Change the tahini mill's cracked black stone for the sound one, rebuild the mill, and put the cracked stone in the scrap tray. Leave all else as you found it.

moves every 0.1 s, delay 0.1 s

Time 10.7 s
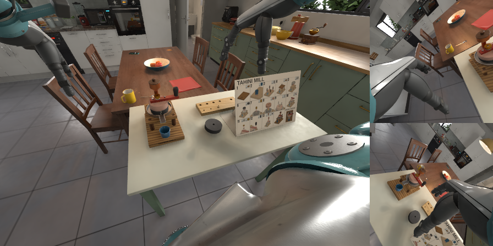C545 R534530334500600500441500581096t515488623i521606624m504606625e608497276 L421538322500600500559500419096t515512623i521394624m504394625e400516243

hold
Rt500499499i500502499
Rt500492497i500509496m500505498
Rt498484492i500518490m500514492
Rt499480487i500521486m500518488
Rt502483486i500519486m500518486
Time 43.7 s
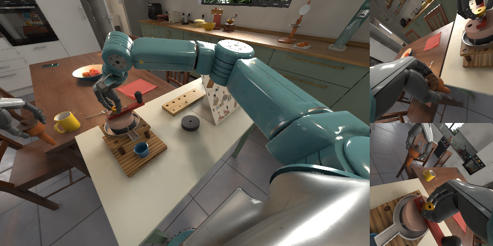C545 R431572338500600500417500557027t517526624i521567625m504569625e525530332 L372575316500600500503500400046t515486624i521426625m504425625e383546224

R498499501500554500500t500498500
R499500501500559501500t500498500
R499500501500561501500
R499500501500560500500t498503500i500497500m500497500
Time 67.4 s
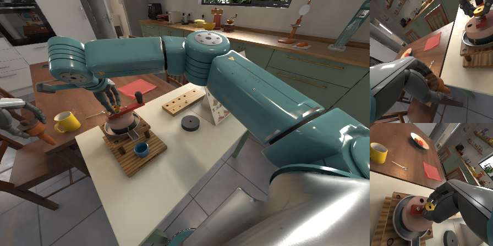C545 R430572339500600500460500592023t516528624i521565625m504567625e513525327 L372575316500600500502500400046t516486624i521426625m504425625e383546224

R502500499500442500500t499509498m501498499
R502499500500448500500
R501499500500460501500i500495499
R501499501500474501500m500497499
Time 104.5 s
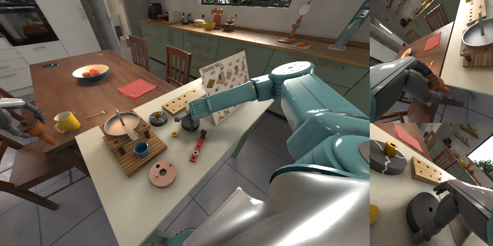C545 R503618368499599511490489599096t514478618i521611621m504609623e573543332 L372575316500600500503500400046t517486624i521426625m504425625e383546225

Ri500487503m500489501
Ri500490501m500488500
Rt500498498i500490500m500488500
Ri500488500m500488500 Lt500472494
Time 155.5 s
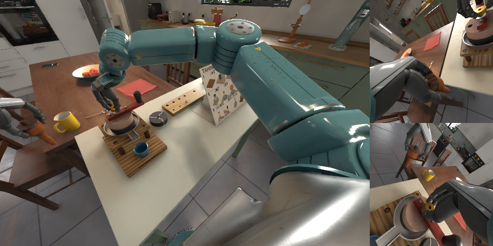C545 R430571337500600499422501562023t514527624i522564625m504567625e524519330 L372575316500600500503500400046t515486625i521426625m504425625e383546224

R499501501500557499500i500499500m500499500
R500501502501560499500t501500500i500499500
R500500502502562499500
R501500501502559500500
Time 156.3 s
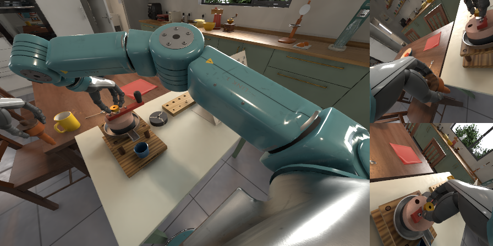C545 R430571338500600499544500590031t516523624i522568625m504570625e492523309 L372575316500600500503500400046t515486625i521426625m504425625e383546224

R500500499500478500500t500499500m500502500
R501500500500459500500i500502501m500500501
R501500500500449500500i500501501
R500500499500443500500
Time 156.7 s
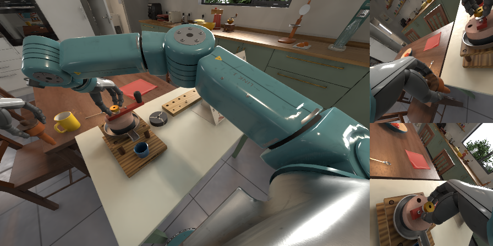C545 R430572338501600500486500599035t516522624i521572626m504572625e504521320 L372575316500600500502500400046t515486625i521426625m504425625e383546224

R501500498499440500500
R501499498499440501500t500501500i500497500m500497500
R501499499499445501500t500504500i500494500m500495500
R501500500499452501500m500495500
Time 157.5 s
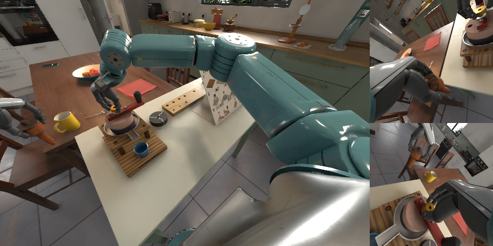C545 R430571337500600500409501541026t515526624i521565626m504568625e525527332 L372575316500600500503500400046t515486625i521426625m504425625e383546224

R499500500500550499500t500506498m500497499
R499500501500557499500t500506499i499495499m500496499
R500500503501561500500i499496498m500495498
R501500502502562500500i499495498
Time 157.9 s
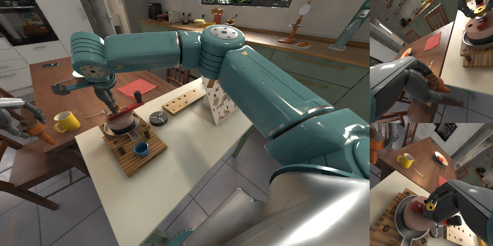C545 R430571338500600499464501593022t515529624i521563625m504568625e512522325 L372575316500600500503500400046t515486625i521426625m504425625e384546224

R502500502501559499500t500505499
R502500501501553499500e454510466
R502500500501542499500t500503499i500498499m500498499
R502500499500528499500t499500500i500501500m500501500
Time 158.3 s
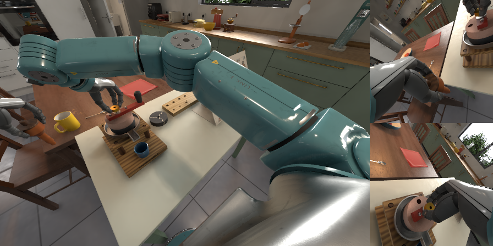C545 R430571338500600500541500591022t516529624i521564625m504568625e494525312 L372575316500600500503500400046t515486625i521426625m504425625e384546224

R502499498500505499500t500499500
R502500498500478499500t500498500i500501500m500502500
R502500498500460500500t500497500i500501500m500502500
R501500498500449500500t499497500i500502500m500503500
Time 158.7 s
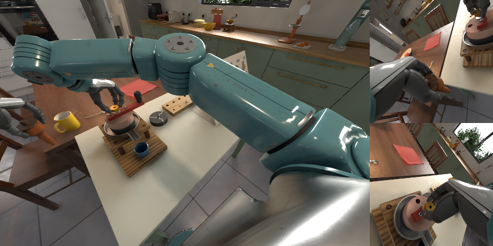C545 R430571338500600500517500599027t516527624i522567625m504570625e499524317 L372575316500600500502500400046t515486625i521426625m504425625e383546224

R500500498499442500500m500501500
R501500498499440500500t500499500
R502499499499440501500t500501500i499499500m500498500
R501500499499445501500t500503500i499498500m500495500
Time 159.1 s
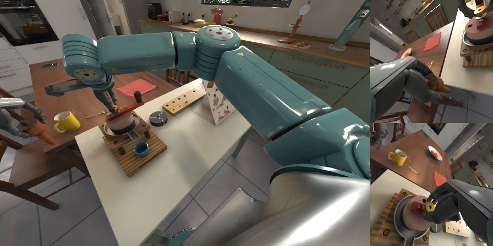C545 R430571337501600500429501570029t516525624i521568625m504570625e519524329 L372575316500600500503500400046t515486625i521426625m504425625e383546224

R500500500499452501500
R500500500500465500500t499500500i500499500m501500500
R501500501500480500500t500503499i500498499m500501499
R500500501500508500500t500507498i500496499m500500499e499505500
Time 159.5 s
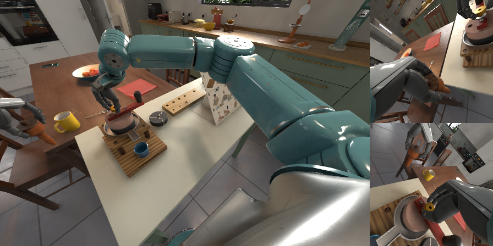C545 R431571337501600500407501536025t516527624i521566625m504569625e526529332 L372575316500600500503500400046t515486625i521426625m504425625e383546224

R499500501500535500500t500505499i500498499
R498500500500552500500t500501500i500499500
R499500501500558500500t500502500i500498500
R500500502501561500500t500503500
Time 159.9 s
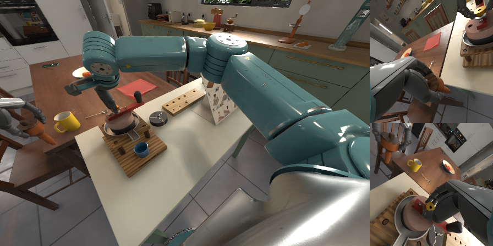C545 R430571337500600499456501590024t515528623i521565625m504569625e516526328 L372575316500600500503500400046t515486625i521426625m504425625e384546224

R500500502501562499500t501504499i500497499m500498500
R501500502501558499500i499497499
R501500501501551500500t500505499i499496499
R502500500501539500500t500502500i500498500m500499500
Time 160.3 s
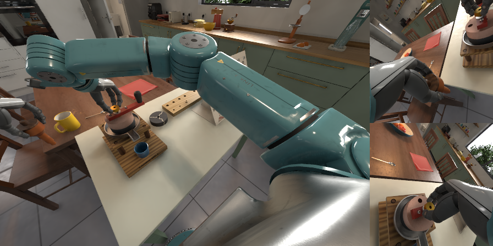C545 R430571338500600500533500594023t516529623i521565625m504568625e497525315 L372575316500600500503500400046t515486625i521426625m504425625e384546224

R502500499500526500500t499500500i501500500m500501500
R501500499500502500500t499499500i500501500m500502500
R501500499500475500500t499498500i500502500m500502500
R501500499499457500500t499497500i499502500m500502500
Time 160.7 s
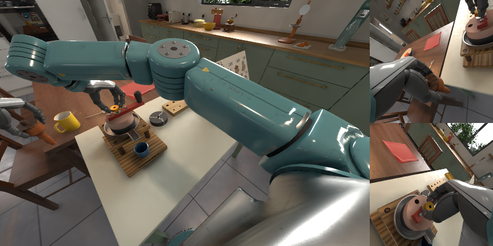C545 R430571338500600500524500597027t516527624i522568625m504570625e495525314 L372575316500600500503500400046t515486625i521426625m504425625e383546224

R501500499499447500500
R500500499499442500500m500499500
R501500498499439500500t500498500i500502500m500499500
R501500498499440501500t500501501i500498500m500498500
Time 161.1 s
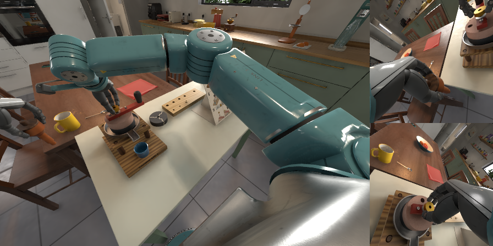C545 R430571337501600500443501582030t515525624i521569625m504570625e514525327 L372575316500600500503500400046t515486625i521426625m504425625e383546224

R501500499499445501500t500499501i499500500m501500500
R500500500499452501500t500503500i500497500m500499500
R500499500500466501500t500508498i500495499m500497499
R500499501500483501500t501510497i500493498m500496499
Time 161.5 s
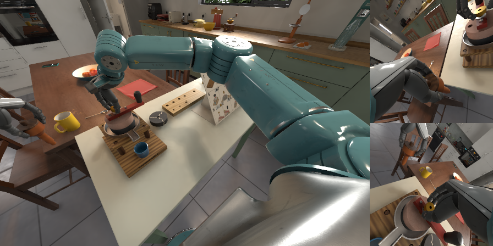C545 R431571337501600500408501539026t515527624i521566625m504569625e525529332 L372575316500600500503500400046t515486625i521426625m504425625e383546224

R500500501500511500500t500509498e496503499
R499500501500537500500i500496499
R499500501500553500500
R499500502500559500500m500497499
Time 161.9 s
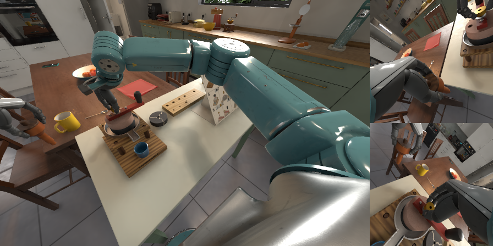C545 R430572337501600499431501572022t515529624i522565624m504568625e520528330 L372575316500600500503500400046t515486625i521426625m504425625e383546224

R499500502501561500500t501507498i499495499m500496499
R500500502501561499500
R501500502501557499500
R501500501501551500500i499496499
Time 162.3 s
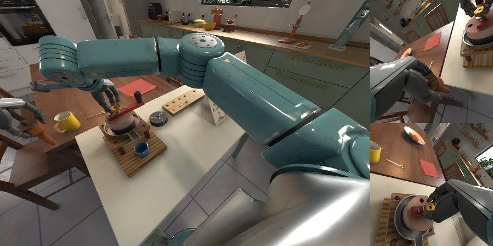C545 R430572338500600500519500598022t516529624i521564625m504568625e500526318 L372575316500600500503500400046t515486625i521426625m504425625e384546224

R502500500501538500500t500503500i500498500m500499500
R502500499500524500500t499500500i501500500m500501500
R501500499500499500500t499499500i500501500m500501500
R501500499500473500500t499498500i500502500m500502500
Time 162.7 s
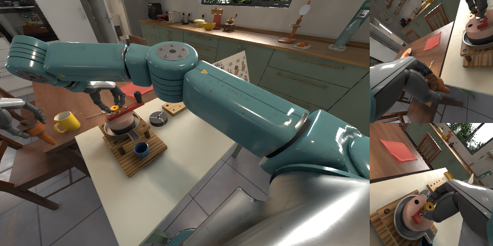C545 R430572338500600500543500590024t516528624i522566625m504569625e492527311 L372575316500600500503500400046t515486625i521426625m504425625e384546224

R501500499499455500500t500497500i499502500m500502500
R501500499499446500500t500498500m500502500e547499537
R500501498499441500500m500500499
R501501498499439500500m500499500
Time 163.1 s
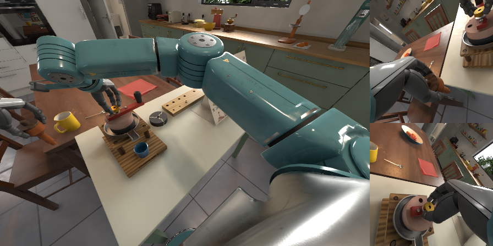C545 R430572338501600500461500592029t516526624i521568625m504570625e510526325 L372575316500600500503500400046t515486625i521426625m504425625e383546224

R501499498499440500500t499502500i500498500m500497500
R501499499499446501500m500497501
R500499500499454501500t499499500i500500501m500499500
R500500500499467501500t500502500i500499500
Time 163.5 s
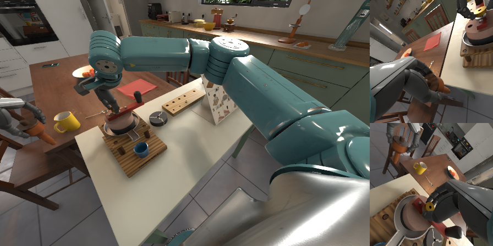C545 R430571337501600500409501542027t515526624i521567626m504568625e524530332 L372575316500600500503500400046t515486625i521426625m504425625e383546224

R500500500500480501500t501506499i500496499m500499499
R500500500500491501500t501509498i500494498
R500500501500497500500t500505499i500498499
hold
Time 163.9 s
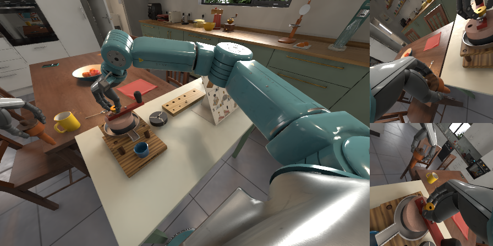C545 R431571337500600500405500530023t516528624i521564625m504568625e526532333 L372575316500600500503500400046t515486625i521426625m504425625e383546224

Rt499506499i499498500
Rt499507498i499497499
R500500501500514500500
R499500501500535500500t499509498i500495499m500496500e489495496
R499500502500550499500m500496499
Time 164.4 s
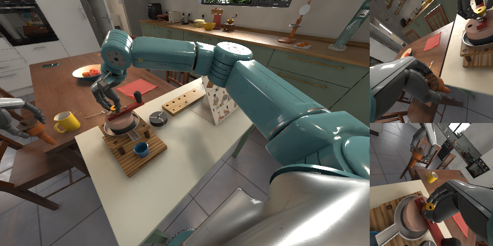C545 R430571337501600500414501551023t515529624i521565625m504568625e524531332 L372575316500600500503500400046t515486625i521426625m504425625e383546224

R499500502500557500500t500507498i500496499
R500500502501560500500t500508498i500496499
R500500502501561500500
R500500502501559499500
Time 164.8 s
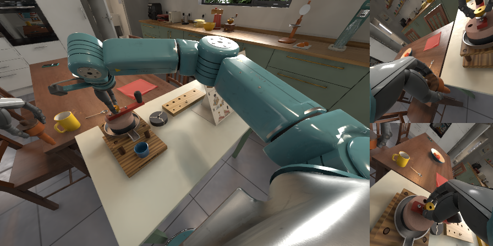C545 R430571338500600499471501596022t515529624i522564625m504568625e508527324 L372575316500600500503500400046t515486625i521426625m504425625e384546224

R501500501501553499500
R502500500501543500500t500505499i499497499m500498499
R502500500500530500500t500501500i500499500m500499500
R502500499500511499500t500499500i500501500m500501500
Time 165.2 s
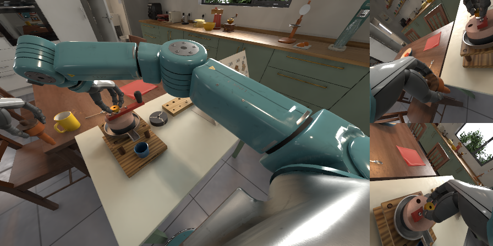C545 R430571338500600500540500592023t515529624i522565625m504568625e492528311 L372575316500600500503500400046t515486625i521426625m504425625e384546224

R501500499500483499500t500498500i500501500m500502500
R501500499500461500500t499498500i500502500m500502500
R501500499499449501500t499497500i500502500m500503500
R501500498499443500500m500501500
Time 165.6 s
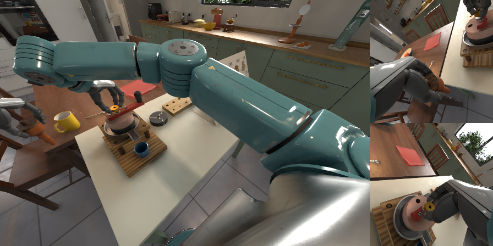C545 R430571338501600500511500599027t516526624i522567625m504570625e502526320 L372574316500600500502500400046t515486625i521426625m504425625e383546224

R500500498499440500500
R501500498499439500500t500500501i499500500
R501500499499442501500t500503500i499497500m500496500
R501499500499449501500
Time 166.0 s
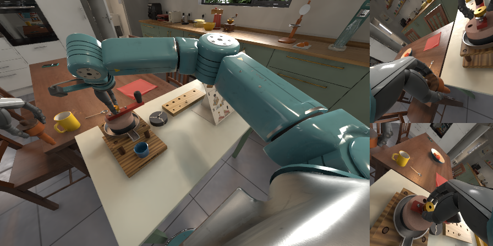C545 R430572337502600500432501574030t515525624i521568625m504571625e521528331 L372575316500600500503500400046t515486625i521426625m504425625e383546224

R500500500499461501500t500503500m500496500
R500500500499475501500t500503500m500501500
R500500500499502501500t500507499i500497499m501500500
R500500501500531500500t500509498i500496499e489495496
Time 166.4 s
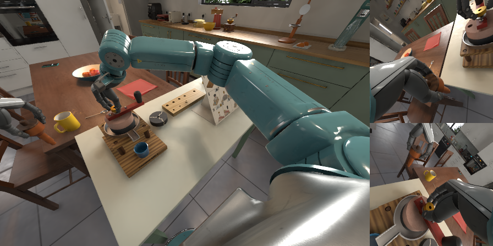C545 R431571337500600499408501539025t516527625i521566625m504568625e525531333 L372575316500600500503500400046t515486625i521426625m504425625e383546224

R499500501500550499500i500495499m500498499
R498500501501558500500m500497499
R499500502501561500500
R499500502501561500500t501508498i499494498m500496499
